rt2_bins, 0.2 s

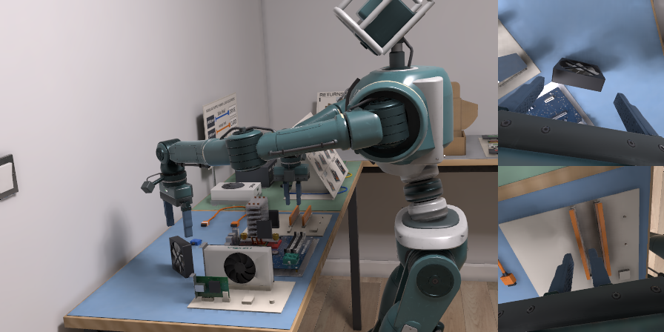R 380 -307 68, 0 0 -100, -100 1 0, 25. L 606 123 125, 0 -1 -100, 71 -70 1, 110. Base. Camera -23 1584 638, 27 -94 -22, -96 -26 -8

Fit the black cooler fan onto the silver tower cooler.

0 128 128 128 128 128 128 197 128 128 127 128 128 128 1 128 128 128
